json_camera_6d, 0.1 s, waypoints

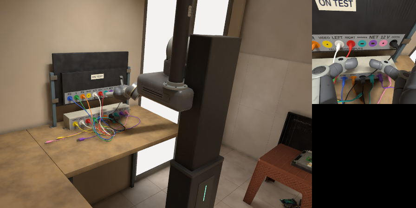R -275 -63 1555, -58 3 81, 80 -13 58, 26, tips 0 -26 158, 30 125 157, 0 22 160, -30 123 158. Base. Camera 675, 8 -94 -33
{"arm": {"position": [-0.275, -0.063, 1.555], "rotation": [-0.120, -0.991, -0.053, 0.802, -0.129, 0.583], "gripper": 0.026, "thumb": [0.000, -0.026, 0.158], "index": [0.030, 0.125, 0.157], "middle": [0.000, 0.022, 0.160], "ring": [-0.030, 0.123, 0.158]}, "base": [0.000, 0.000, 0.000]}

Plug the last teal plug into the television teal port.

{"arm": {"position": [-0.270, -0.059, 1.547], "rotation": [-0.157, -0.987, 0.026, 0.826, -0.117, 0.552], "gripper": 0.025, "thumb": [0.000, -0.025, 0.158], "index": [0.030, 0.125, 0.157], "middle": [0.000, 0.022, 0.160], "ring": [-0.030, 0.124, 0.158]}, "base": [0.000, 0.000, 0.000]}
